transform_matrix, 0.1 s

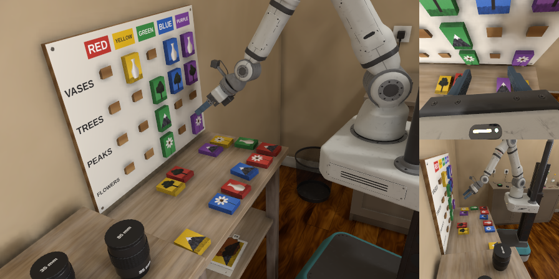R 582 249 976, 73 24 -64, 30 -95 -1, 72. Camera -200 1028 1436, 62 -63 -47, -74 -66 -9
matrix: 0.615 0.303 0.728 0.582 0.185 -0.953 0.241 0.249 0.766 -0.014 -0.642 0.976; gripper: 0.072

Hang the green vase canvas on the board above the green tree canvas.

matrix: 0.730 0.300 0.613 0.571 0.214 -0.954 0.212 0.217 0.648 -0.023 -0.761 0.947
